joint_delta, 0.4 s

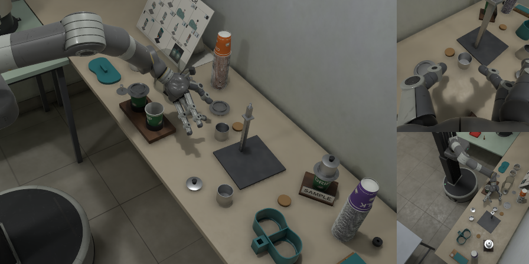R joints 41 66 43 97 72 -72 55, 751 -262 123, 51 -62 -60, -76 -65 3, 73, tips 0 -50 176, 30 124 157, 0 47 178, -30 123 159. Torso joints 789. Base. Camera 2 -1152 1217, 44 53 -73, 81 -58 6

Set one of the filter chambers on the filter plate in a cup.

R456587468342511466525501t500500500i500500500m500500500r500502498
